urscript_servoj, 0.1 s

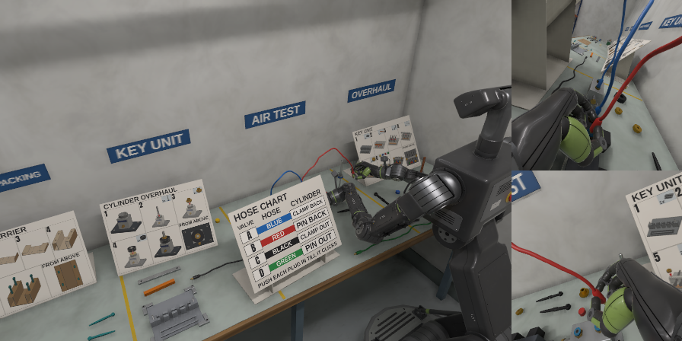R joints 23 19 -41 99 -8 -39 103, 576 -20 134, 46 74 -49, 88 -46 14, 1, tips 18 34 106, 19 57 106, 6 45 62, -10 43 55, -22 42 51. L joints 31 6 -37 66 -48 -94 162, 596 265 71, 81 37 -46, 39 -92 -6, 2, tips 18 -35 106, 18 -58 107, 6 -45 63, -11 -43 56, -23 -42 51. Torso joints 472. Base. Camera -414 1080 1055, 74 -42 -52, -52 -86 -5
servoj([0.3932, 0.3367, -0.7119, 1.7276, -0.1379, -0.6768, 1.7998]) # right
rq_move(251) # right
set_thumb([0.018, 0.034, 0.106]) # right
set_index([0.019, 0.057, 0.106]) # right
set_middle([0.006, 0.045, 0.062]) # right
set_ring([-0.010, 0.043, 0.055]) # right
set_little([-0.022, 0.042, 0.051]) # right
servoj([0.5365, 0.0971, -0.6455, 1.1595, -0.8462, -1.6466, 2.8307]) # left
rq_move(251) # left
set_thumb([0.018, -0.035, 0.106]) # left
set_index([0.018, -0.058, 0.107]) # left
set_middle([0.006, -0.045, 0.063]) # left
set_ring([-0.011, -0.043, 0.056]) # left
set_little([-0.023, -0.042, 0.051]) # left
set_torso([0.472])
set_base([0.000, 0.000, 0.0000])

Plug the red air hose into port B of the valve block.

rq_move(255) # right
set_thumb([0.019, 0.043, 0.102]) # right
set_index([0.020, 0.049, 0.102]) # right
servoj([0.5355, 0.0937, -0.6464, 1.1556, -0.8441, -1.6466, 2.8321]) # left
rq_move(255) # left
set_thumb([0.020, -0.055, 0.094]) # left
set_index([0.023, -0.039, 0.093]) # left
set_little([-0.022, -0.042, 0.050]) # left
set_base([0.000, 0.000, -0.0003])
